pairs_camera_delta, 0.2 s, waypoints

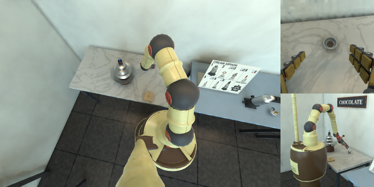R 87 -313 1129, 16 -29 94, 97 24 -9, 116. Camera 1067, 0 -36 -93

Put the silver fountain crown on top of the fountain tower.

position x=+17 y=-10 z=+47 rotation rx=+0.9 ry=+0.6 rz=+1.4
